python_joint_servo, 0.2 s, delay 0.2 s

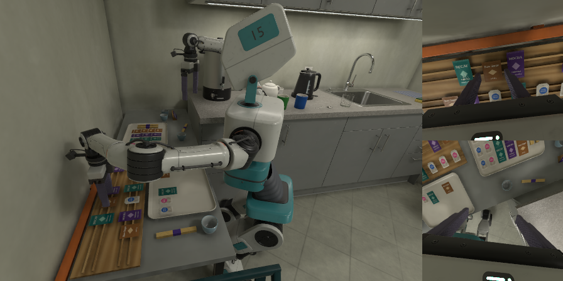R joints 152 29 -123 88 -39 97 -134, 404 -175 331, 0 0 -100, 0 -100 0, 128. L joints 108 51 -116 80 -76 81 -125, 527 363 47, -1 -1 -100, 51 -86 0, 63. Torso joints 230. Base. Camera -18 832 650, 25 -84 -48, -95 -31 5
right.servo_j([2.656, 0.514, -2.152, 1.542, -0.687, 1.699, -2.338])
right.gripper.move(0.128)
left.servo_j([1.888, 0.894, -2.031, 1.392, -1.329, 1.406, -2.179])
left.gripper.move(0.063)
torso.move(0.230)
base.move(0.000, 0.000, 0.000)

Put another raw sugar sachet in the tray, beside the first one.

right.servo_j([2.655, 0.513, -2.152, 1.541, -0.687, 1.699, -2.339])
left.servo_j([1.876, 0.893, -2.033, 1.398, -1.340, 1.389, -2.170])
